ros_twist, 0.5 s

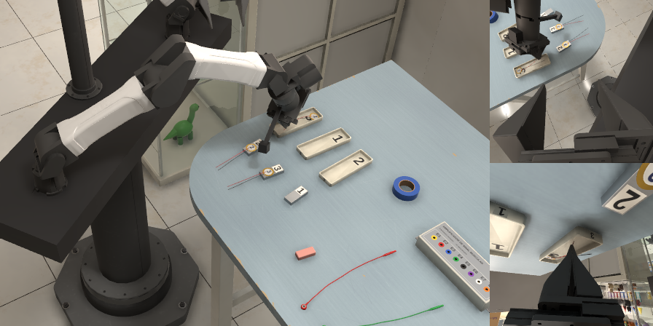R 441 149 25, 3 58 -81, -99 10 3, 0. L 243 215 230, 41 -56 -72, -82 -57 -2, 75. Camera 797 -1062 1225, -24 64 -73, 92 40 4

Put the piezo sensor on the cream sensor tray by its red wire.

right_twist: {linear: {x: 0.000, y: 0.000, z: -0.001}, angular: {x: 0.00, y: 0.00, z: 0.00}}
right_gripper: {position: 0.004}
left_twist: {linear: {x: 0.000, y: 0.000, z: 0.000}, angular: {x: 0.00, y: 0.00, z: 0.00}}
left_gripper: {position: 0.075}
